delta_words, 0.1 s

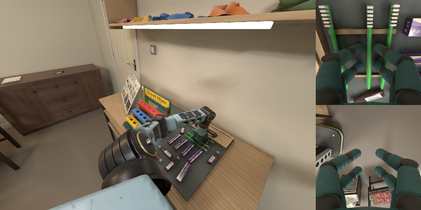R 472 331 -478, 2 100 -1, 58 -2 -81, 24, tips 19 -20 131, 19 20 131, -19 20 131, -19 -20 131. L 271 617 495, 0 100 0, -78 0 -63, 17, tips 19 17 131, 19 -17 131, -19 -17 131, -19 16 131. Base. Head 70 34. Camera 647, 0 56 83, 100 0 0

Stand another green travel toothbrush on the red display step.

R right 0 open 1i500500500m500500500r500499500 L right 0 close 1t500498500i500502500m500502500r500497500 B500500500
